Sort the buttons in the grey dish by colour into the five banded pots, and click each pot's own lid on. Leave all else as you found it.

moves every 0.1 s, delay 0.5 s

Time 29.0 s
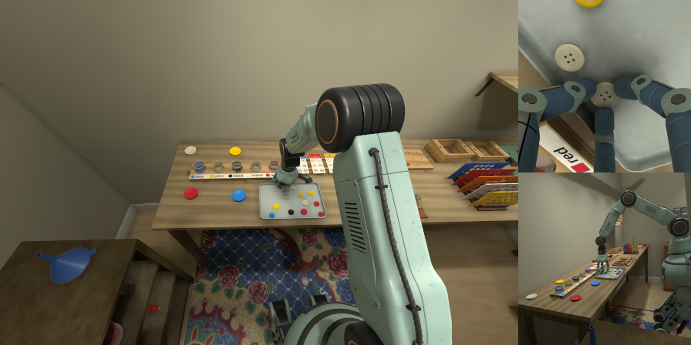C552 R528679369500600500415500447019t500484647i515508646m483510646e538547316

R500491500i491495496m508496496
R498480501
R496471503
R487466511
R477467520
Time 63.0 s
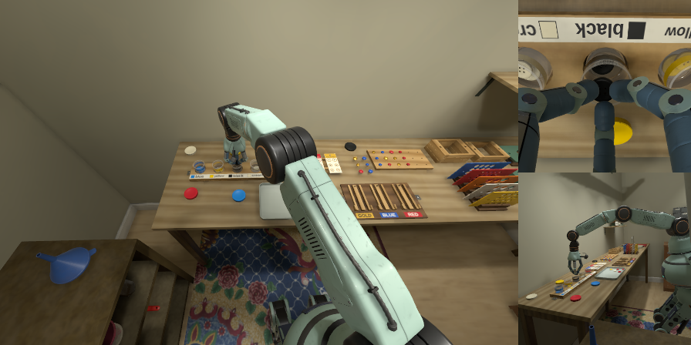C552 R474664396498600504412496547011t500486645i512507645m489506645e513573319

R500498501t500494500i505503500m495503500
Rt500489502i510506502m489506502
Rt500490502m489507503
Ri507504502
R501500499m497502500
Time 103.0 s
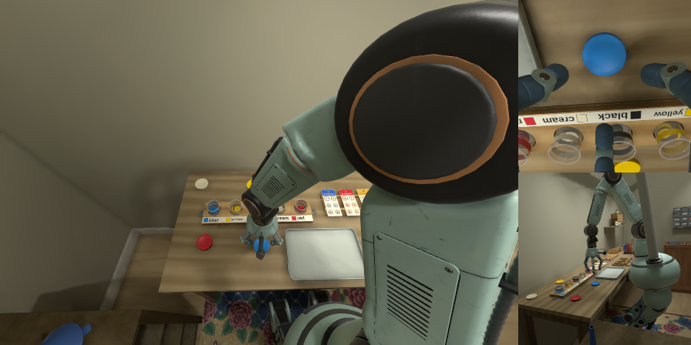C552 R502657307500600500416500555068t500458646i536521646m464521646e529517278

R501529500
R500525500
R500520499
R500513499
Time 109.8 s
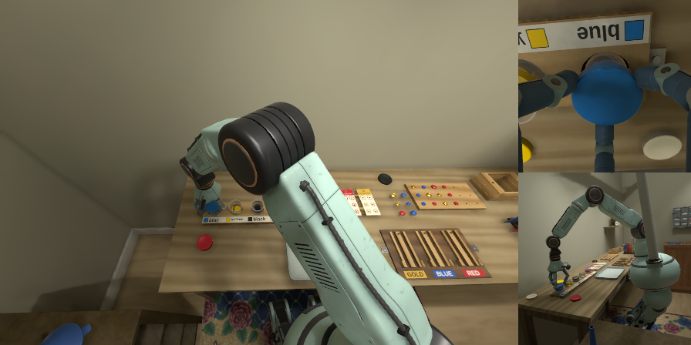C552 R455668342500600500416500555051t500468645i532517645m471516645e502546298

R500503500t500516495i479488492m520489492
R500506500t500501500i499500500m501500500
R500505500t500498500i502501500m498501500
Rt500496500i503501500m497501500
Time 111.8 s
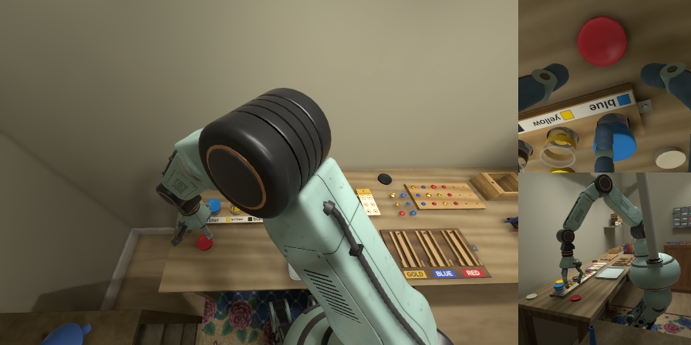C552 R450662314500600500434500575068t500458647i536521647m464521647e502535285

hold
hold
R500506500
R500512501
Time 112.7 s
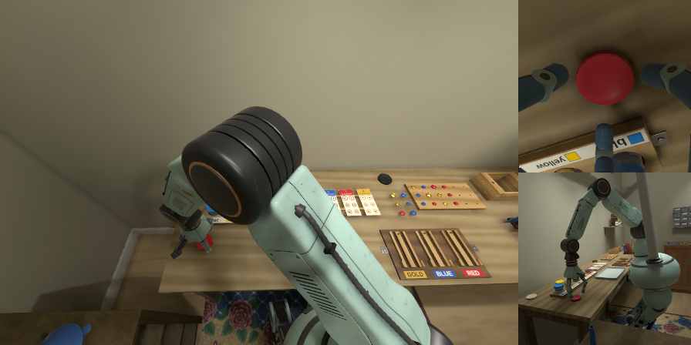C552 R449674310500600500439500580068t500458647i536521647m464521647e495541286

Rm500501500
hold
hold
Rt500505500i496498500m505498500
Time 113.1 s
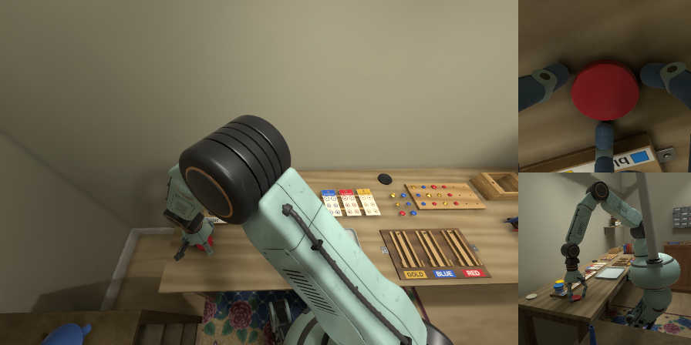C552 R449679310500600500439500579068t500458647i536521647m464521647e493545287

R501501500
Rt500505500
R500501500t500505500i495497500m504498500
Rt500505500m504498500
Rt500505500i495497500m504498500
Rt500505498i493496498m507496498
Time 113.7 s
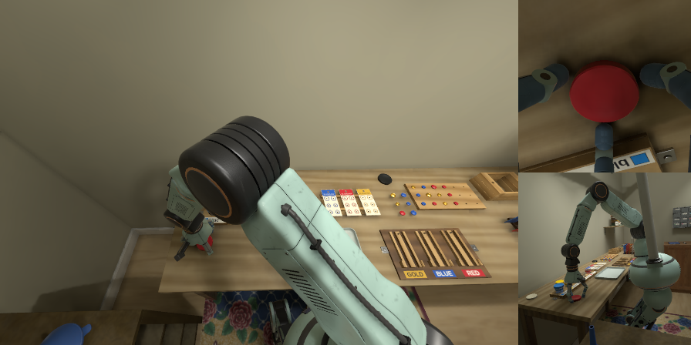C552 R449680310500600500439499579067t500459647i536521647m464520647e493545287

R500500500t500517494i477487491m522487491
R501495500t500528488i464479481m535480481
R501487500t500531485i461477476m538478477
R501476500
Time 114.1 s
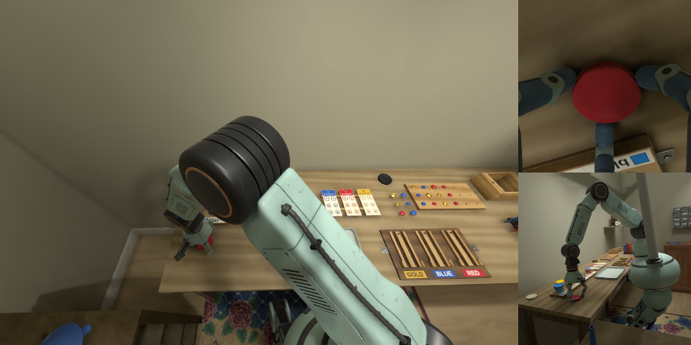C552 R449680310500600500439500579057t500465647i533519647m468519647e493545287

R502467501
R512459505t500530486m538480478
R525458509
R541471516
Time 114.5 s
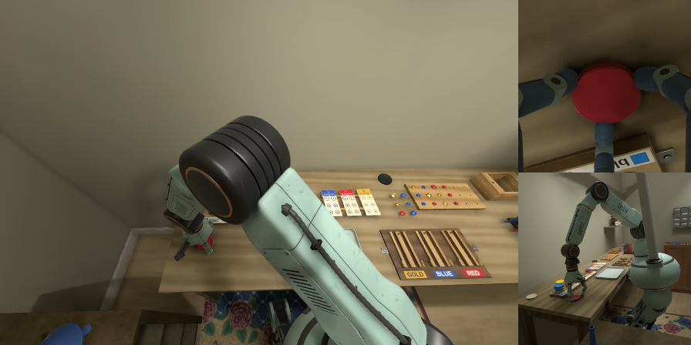C552 R449679310500600500439500579052t500467646i531518646m470517646e493544287

R553486521
R558496523
R560499523
R560500523
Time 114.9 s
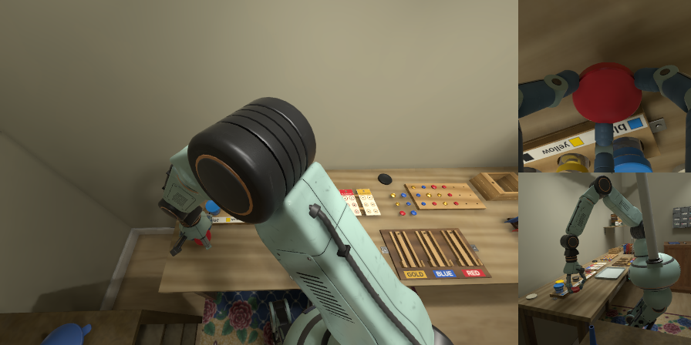C552 R452665311500600500439500579051t500469645i530518646m470517646e500535284

R559501523
R560501523
R560500523
R561500524
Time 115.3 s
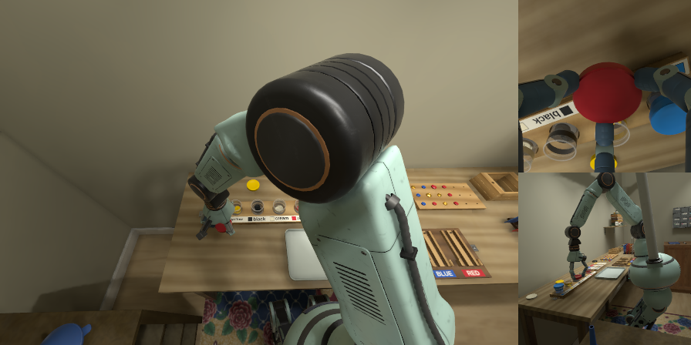C552 R469657318499600500439500579051t500469645i531518646m470517646e515526285

R560501524
R557501523500501499500
R556500522
R548500518
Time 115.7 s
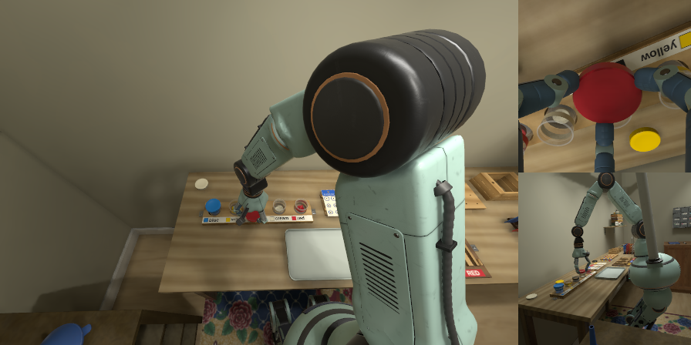C552 R498657329499600500439500579051t500469645i531518646m470517646e528523288

R538502514
R527503511
R517504507
R508503504
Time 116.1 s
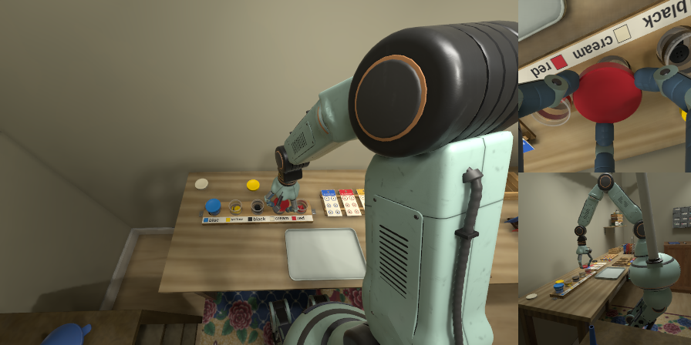C552 R524657339499600500440500580051t500469645i531518646m470517646e539523292

hold
hold
hold
R497507491504500498500m538480477
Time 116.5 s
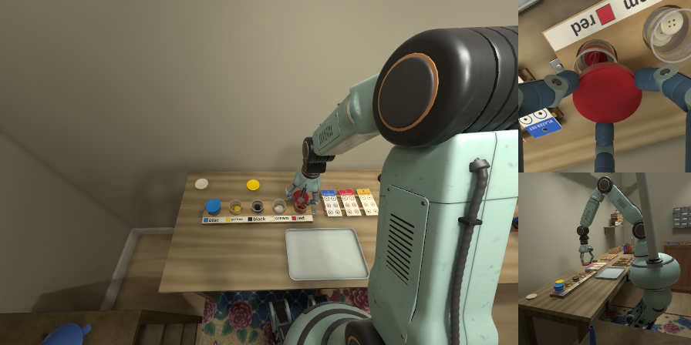C552 R541658345499600499440500580051t500469645i531518646m470517646e546524295

R495513483508500496500
R496513485510500495500
R498511493510500496500
R498508498
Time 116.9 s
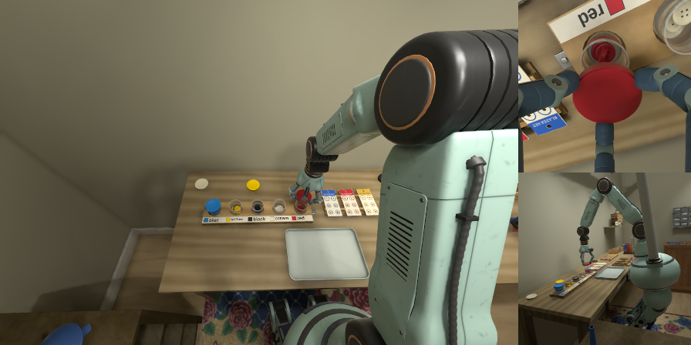C552 R544659346500600500440500580051t500469645i531518646m470517646e547525296

R499506500
R501504503
R503502505498500500500
R503502505494500502500
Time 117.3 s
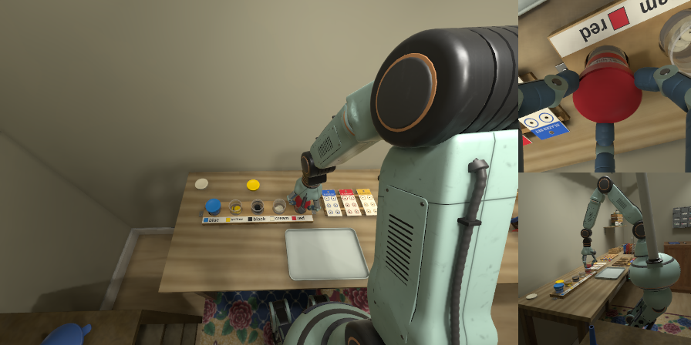C552 R543663342505599509440495580051t500469645i531518646m471517646e545524295

R502502504491500504500
R500502502491500504500
R499503500493500503500
hold
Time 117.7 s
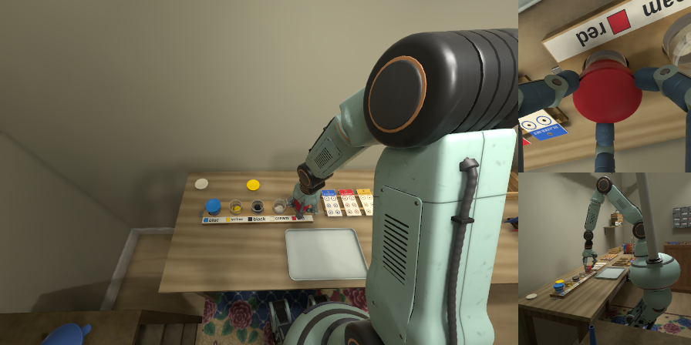C552 R542665342506599514440492579051t500469645i531518646m471517646e544525296

R500501500499500501500
Rt500529487i461477476m539481478
hold
hold
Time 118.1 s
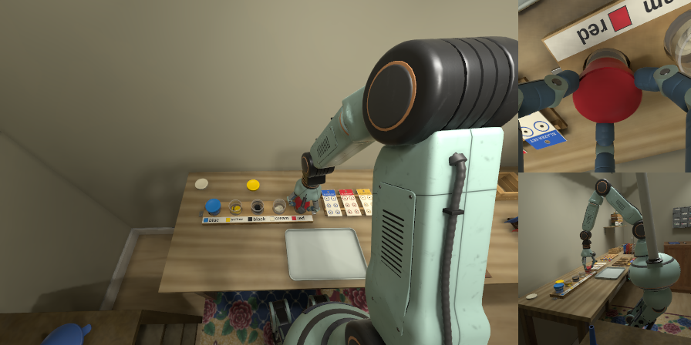C552 R543666343502600503440499580051t500469645i531518646m471517646e545528299

hold
R500505500
R500510500
R500512499
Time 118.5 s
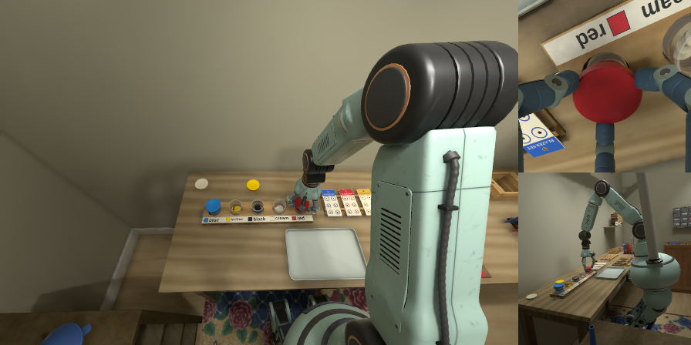C552 R543667343500600500440500580051t500469645i531518646m471518646e546528300

R500514499t500530486i461478477m536478478
R500513499
R500509500
R500503500
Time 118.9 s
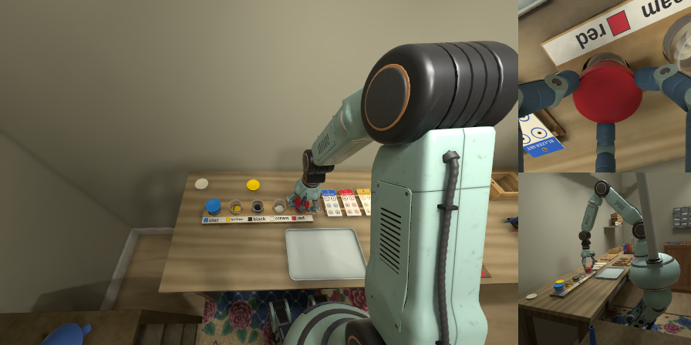C552 R543668343500600500440500580051t500469645i531517646m471518646e546529301

R500497500
R500494499
R500492499
R500494500
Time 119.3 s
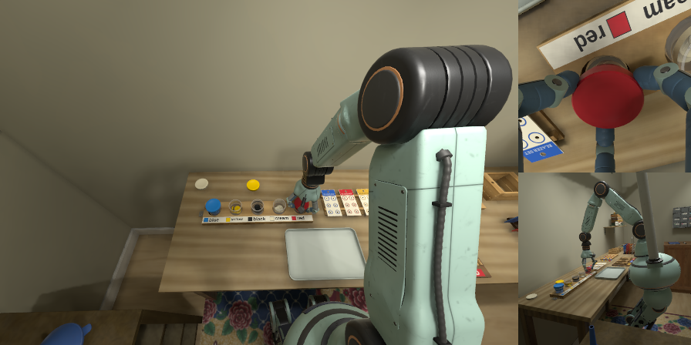C552 R542669343500600501440499580051t500469645i531516646m471517645e546530302

hold
hold
hold
hold
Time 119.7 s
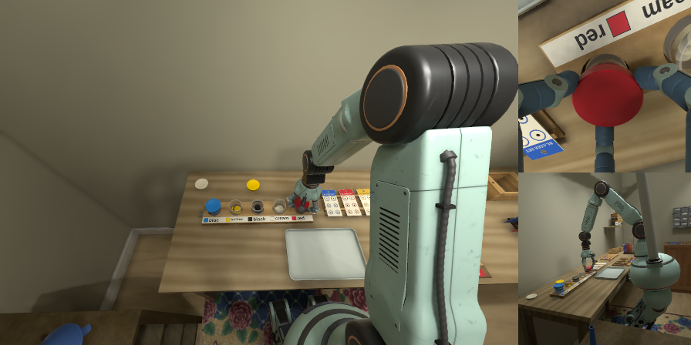C552 R543668343500600500440500580051t500469645i531517646m471517645e546529300

R500505500t500523491i469483486m529483486
R500508500t500508498i489494497m511494497
R500506500t500499500i501500500m499500500
Rt500497500i502501500m498501500
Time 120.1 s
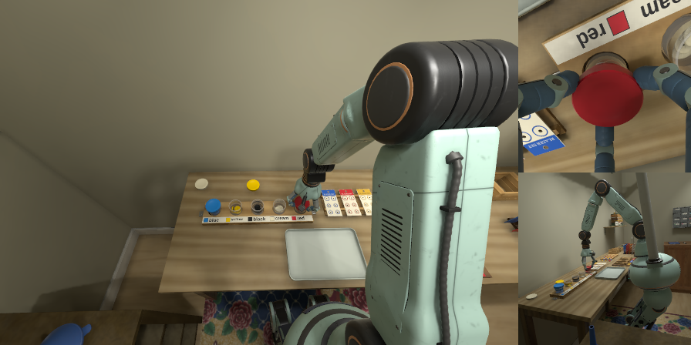C552 R543666343500600500440500580051t500469645i531517646m471517645e546528300

Rt500496500i503502500m496502500
R500500500t500493500i504504500m495503500
R500495500t500493500
R498488501i501502500
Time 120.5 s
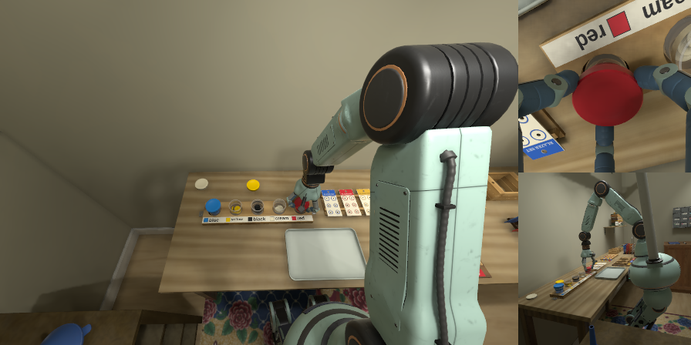C552 R543668343500600500440500580053t500468646i532517646m470518646e546529301

R492481504500498500500t500498501
R485476510500497500500
R472479518500496500500
R459486526500494500500m500500501
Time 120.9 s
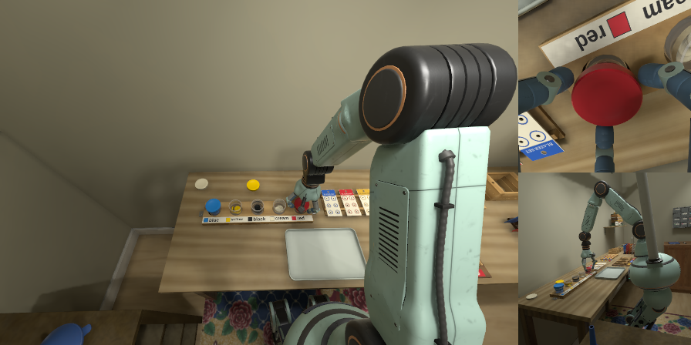C552 R543668343500600500440500580064t500461646i536520646m465520646e546529301

R452494530500493500500
R449499532500493500500
R448501532500493500500
R449503532500493501500
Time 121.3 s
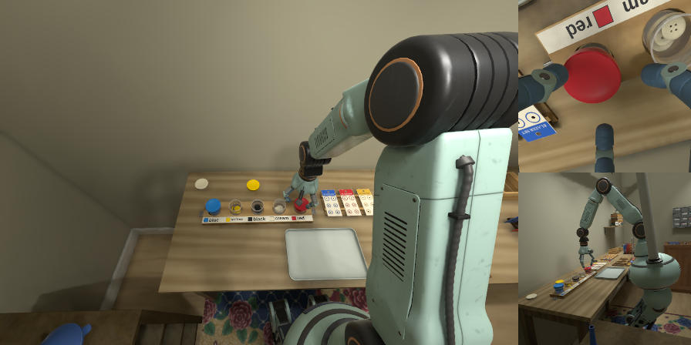C552 R538660346500600500438500578068t500458647i537521646m464521646e545526297

R451510531500493501500
R456519528501493501500
R469526519501494501500
R482529511501496501500
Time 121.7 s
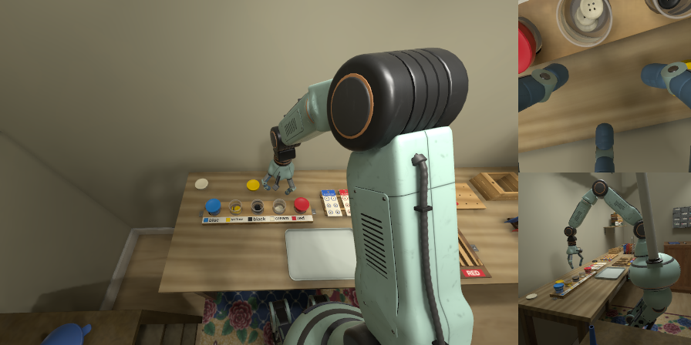C552 R517657359501600500430501571068t500458647i536521646m464521647e536531301

R492526506
R497518502
R500509500500500500500
R500503500
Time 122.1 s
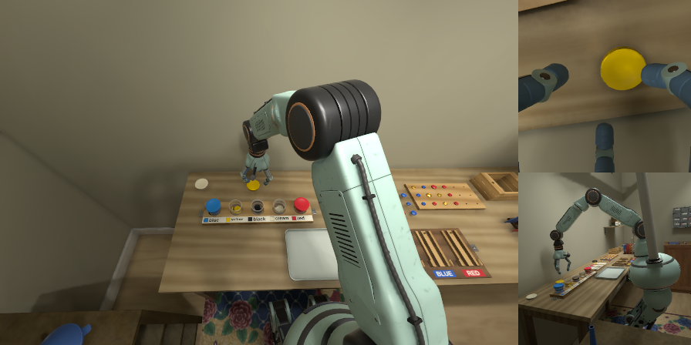C552 R497663372501600500423501564068t500458647i536521646m464521647e525543309

hold
hold
R501506501
R501513501
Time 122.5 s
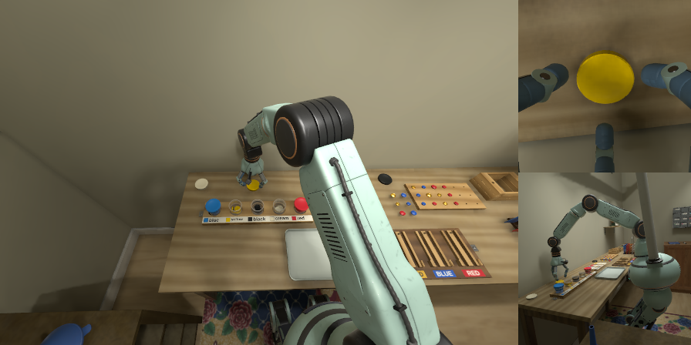C552 R493672374500600500421500562068t500458647i536521646m464521647e521553314

R500516501
R500514501
R500511500
R500507500
hold
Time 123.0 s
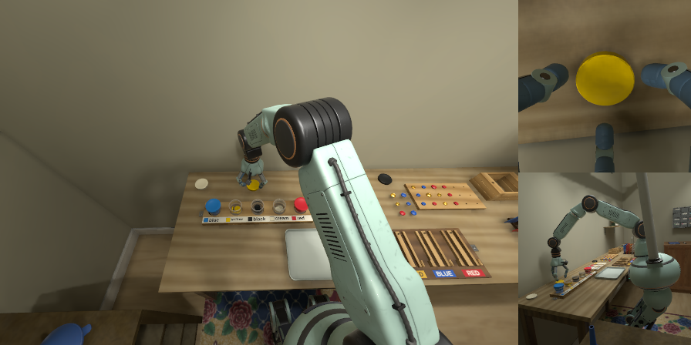C552 R493674374500600500421500562068t500458647i536521646m464521647e521554315

R500503500500500500500
hold
hold
R500502500t500505500i496498500m505498500
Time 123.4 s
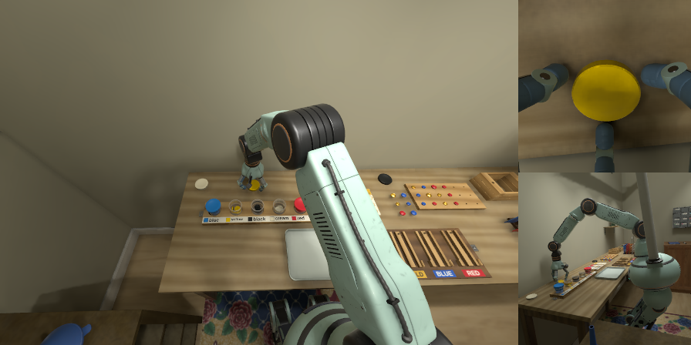C552 R493680374500600500421500562068t500458647i536521646m464521647e520558316

R500501500
Rt500505500
Rt500505500i496498500m505497500
Rt500505500i496498500
Rt500505500i496498500m504497500
Rt500506498i494496498m507496498
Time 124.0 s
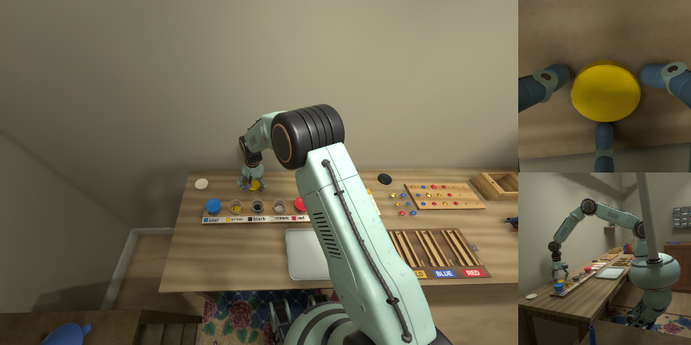C552 R493680375500600500421500562065t500460647i535520646m465520647e520558317

Rt500518494i478487492m522487491
R500497500t500529487i465480481m535480480
R500490499t500532485i462478477m538478476
R500480499
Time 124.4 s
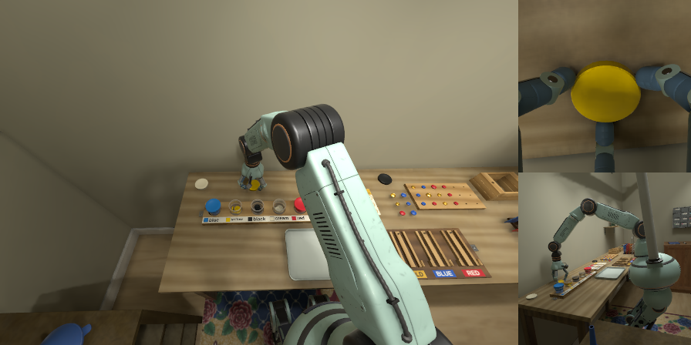C552 R493680375500600500421500562056t500465647i532519647m469518647e520558317

R499472498m537479477
R497464494t500530486i462477478
R493461487
R486467475
R480477464
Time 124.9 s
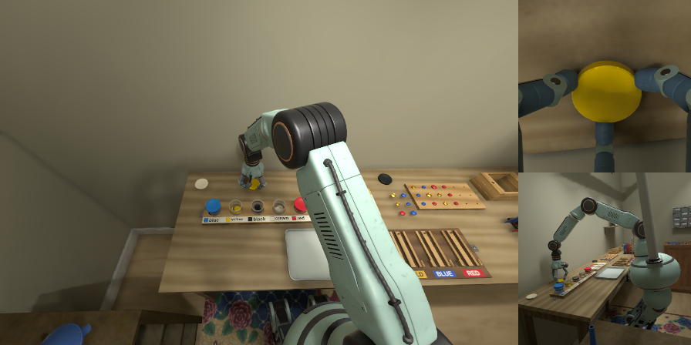C552 R493678374500600500421500562051t500468646i530518646m471516646e521556316

R477488458
R476496458
R479501464
R484502471
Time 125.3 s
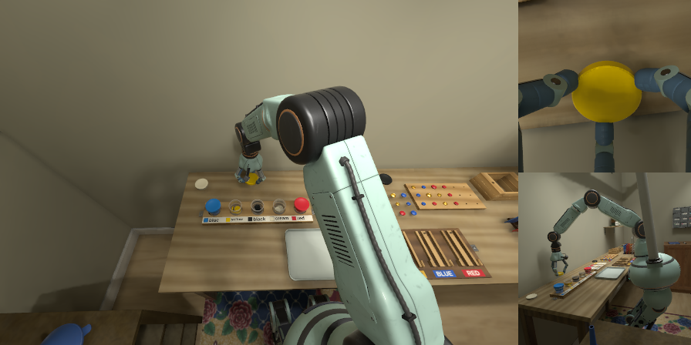C552 R491662370500600501421500562051t500468646i530518646m471516646e522546310

R489503480m538480477
R493503488
R497503494
R499501498
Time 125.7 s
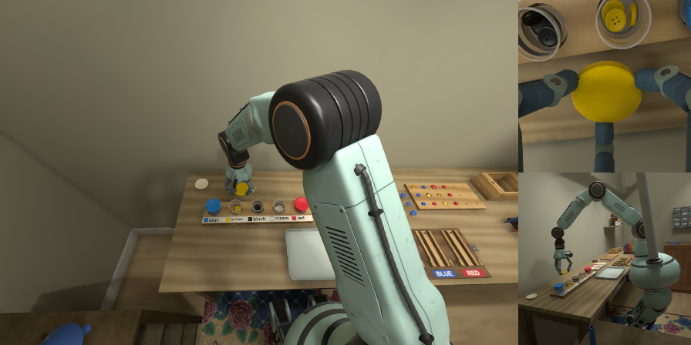C552 R481657353500600501421500562051t500468646i530518646m471516646e519537300

hold
hold
R500507493504500500500
R500514486508500499500
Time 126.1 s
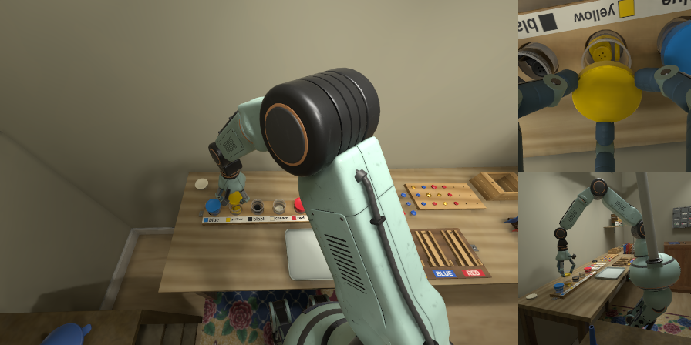C552 R477658345500600501421500562051t500468646i531518646m472517646e516534296

R499514488510500498500
R499511494510500499500
R499508498506500500500
R500506499
R501504503
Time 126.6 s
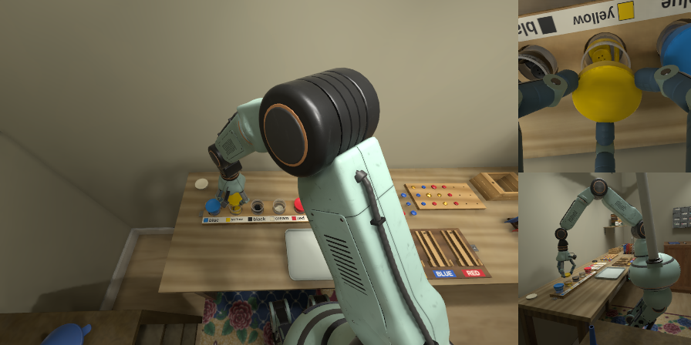C552 R477660343500600503421499562051t500468646i531518646m472517646e515534295

R501502506498500500500
R501501506494500500500
R501502504490500501500
R500503501490500502500
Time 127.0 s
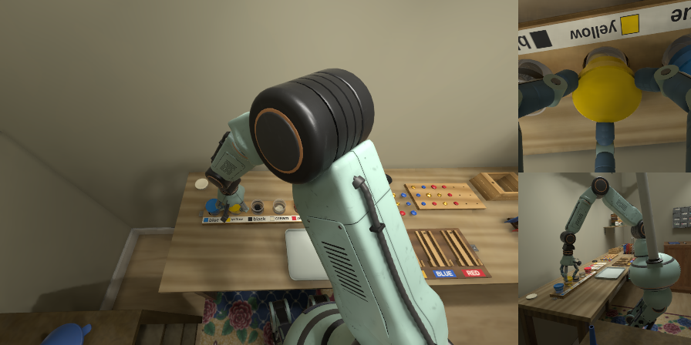C552 R477664341502599515421492561051t500468646i531518646m472517646e513534293

R500503500493500502500
R500502500496500501500
R500501500
hold
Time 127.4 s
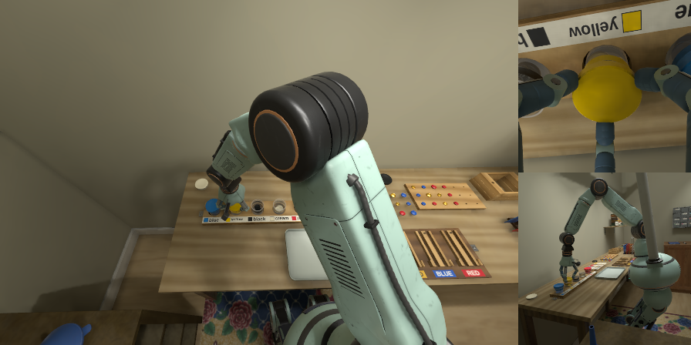C552 R477666342502599511421494561051t500468646i531518646m472517646e513535295

hold
R500505500
R500510500
R500512500
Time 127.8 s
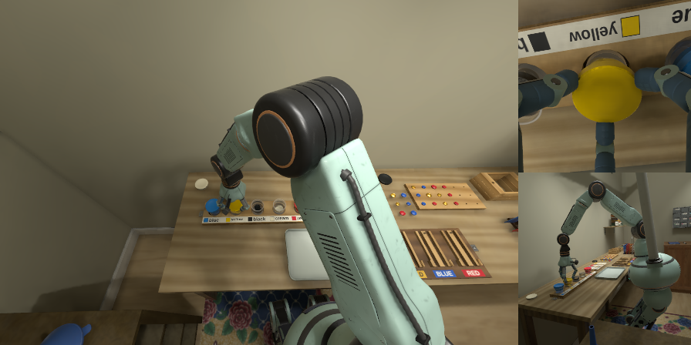C552 R477667342500600500421500562051t500468646i531518646m472517646e514538299

R500514500i462478478m536478478
R500513499
R500511499
R500505499
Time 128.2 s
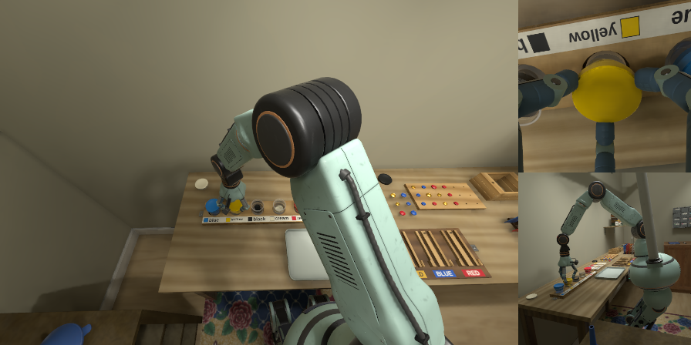C552 R477668342499600500421500562051t500468646i531518646m472517646e513538299

R500500499
R500496499
R500494499
R500495500
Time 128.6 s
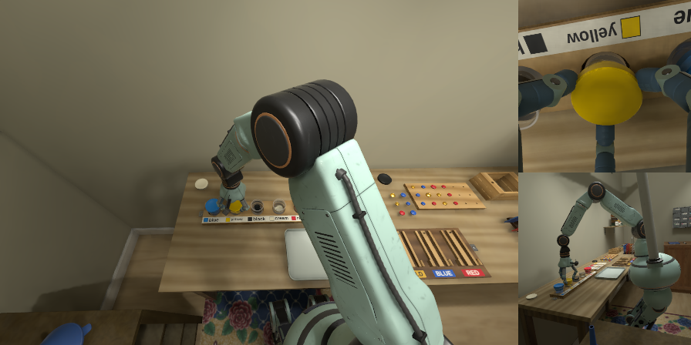C552 R476669343499600500421499562051t500467645i531519645m472517645e513539300

hold
hold
Ri463477478m537480478
Rt500524491i471482486m530484486
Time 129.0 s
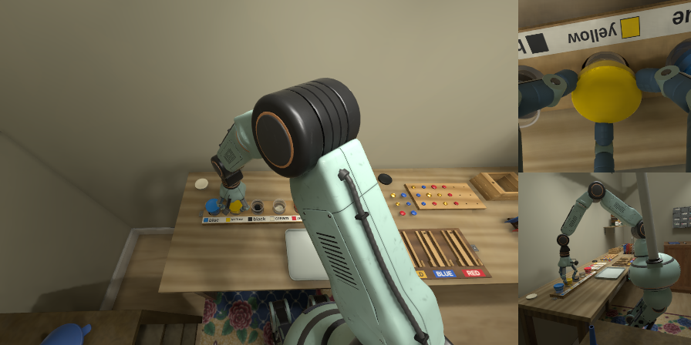C552 R477667342499600500421500562051t500467645i530519646m471516645e514538299

R500503500t500508498i489493497m511494497
R500505500t500499500i501501500m499500500
R500504500t500497500i502502500m498501500
Rt500496500i504502500m496502500
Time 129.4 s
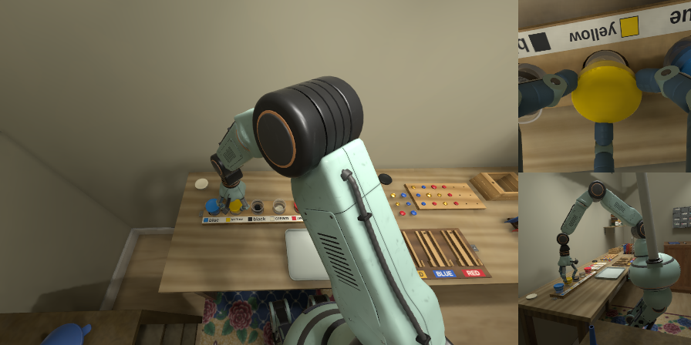C552 R477666342500600500421500562051t500467645i530519646m471516645e514538298

Rt500494500i505502500m494503500
R501499500t500494500m495503500
R501494500i501500500
R503488501t500499501
